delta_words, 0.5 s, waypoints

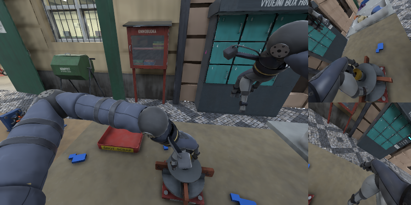R 304 203 382, 0 100 0, 34 0 94, 96, tips 15 -12 123, 21 106 124, 4 106 125, -13 107 122, -28 104 102. L 99 371 256, 0 100 0, -91 0 -42, 38, tips 15 -12 124, 18 -85 126, 6 -43 75, -10 -40 66, -22 -39 59. Base. Camera 1344, 0 48 88, 100 0 0

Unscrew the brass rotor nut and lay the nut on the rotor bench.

R left 1 away 2 tipaway 0 L left 28 away 24 tipaway 0 close 11t500500500i495502500m500500500r500500499l500500500 B500500500
